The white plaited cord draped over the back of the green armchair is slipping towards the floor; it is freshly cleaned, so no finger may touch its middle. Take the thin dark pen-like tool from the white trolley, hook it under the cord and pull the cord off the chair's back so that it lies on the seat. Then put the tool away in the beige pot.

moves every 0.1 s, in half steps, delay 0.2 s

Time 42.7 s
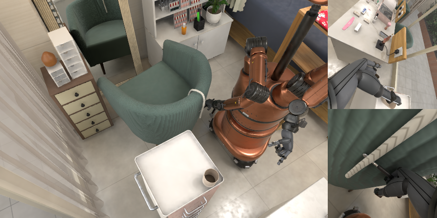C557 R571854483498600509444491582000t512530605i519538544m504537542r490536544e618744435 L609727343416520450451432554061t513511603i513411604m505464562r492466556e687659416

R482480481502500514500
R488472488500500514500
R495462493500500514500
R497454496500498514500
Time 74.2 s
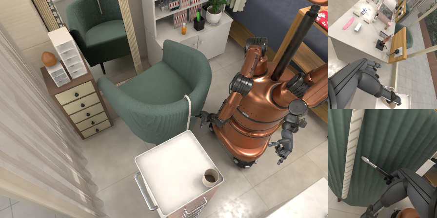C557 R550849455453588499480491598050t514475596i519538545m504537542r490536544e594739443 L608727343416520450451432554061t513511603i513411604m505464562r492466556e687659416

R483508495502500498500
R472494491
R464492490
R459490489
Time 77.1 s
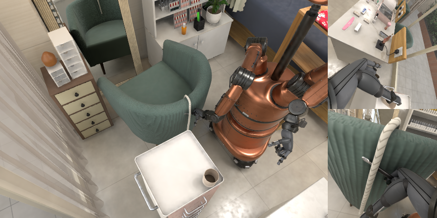C557 R538829450444582489477497597050t514475596i519538545m504537542r490536544e594723443 L609727343416520450451432554061t513511603i513411604m505464562r492466556e686659416

R504478499494498503500e512482498
hold
hold
R500500502
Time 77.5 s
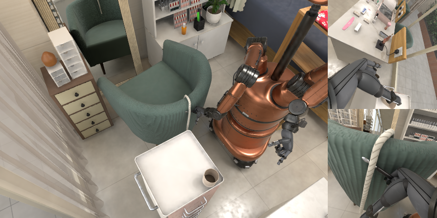C557 R539824450442580484475501597050t514475596i519538545m504537542r490536544e598718443 L609727343416520450451432554061t513511603i513411604m505464562r492466556e686659416

hold
hold
R500492500498500500500
R500484498496500503500
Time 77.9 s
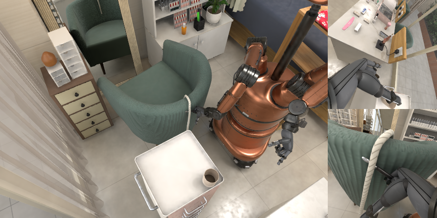C557 R539824450442580485475501597050t514475596i519538545m504537542r490536544e598718443 L609727343416520450451432554061t513511603i513411604m505464562r492466556e686659416

R500480498494500503500
R500478498494500503500
R500478498494500503500
R500482498494502503500
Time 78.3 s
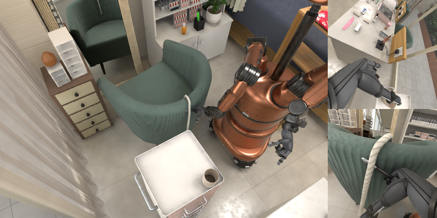C557 R539821450441579482475503597050t514475596i519538545m504537542r490536544e599715443 L609727343416520450451432554061t513511603i513411604m505464562r492466556e686659416

R500488500
hold
hold
hold
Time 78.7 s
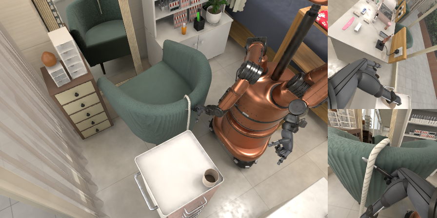C557 R539818450440577480476506597050t514475596i519538545m504537542r490536543e600712443 L609727343416520450451432554061t513511603i513411604m505464562r492466556e686659416

R498496498499502504500
R493492497497504509500
R491490495496506511500
R489490494494508513500
R489490494494508513500
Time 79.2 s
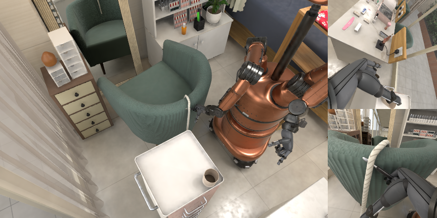C557 R538817449435574481479507597050t514475596i519538545m504537542r490536543e601713443 L609727343416520450451432554061t513511603i513411604m505464562r492466556e686659416

R491490495494508513500
R491490495494508513500
R493492495496506511500
R495494497497504507500
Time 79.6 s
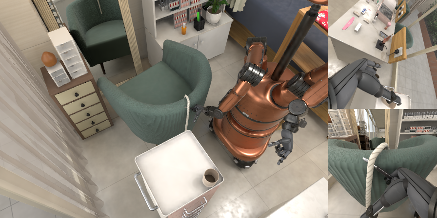C557 R535815448427566482484510598050t514475596i519538545m504537542r490536543e603715441 L609727343416520450451432554061t513511603i513411604m505464562r492466556e686659416

hold
hold
hold
hold
